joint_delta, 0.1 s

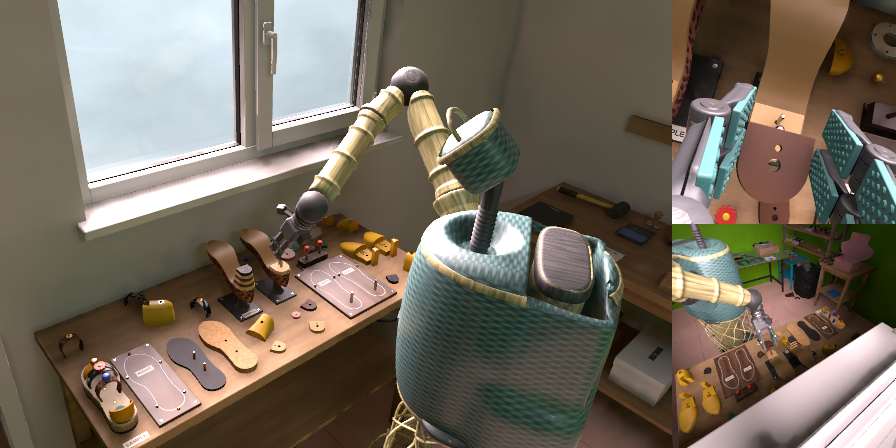R joints 142 39 38 136 76 67 119, 613 -218 198, 46 -26 -85, -49 -87 0, 50. Torso joints 580. Base. Camera 54 1133 1151, 24 -83 -51, -94 -32 7

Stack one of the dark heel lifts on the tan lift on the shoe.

R491510499485493500484490 B500500500
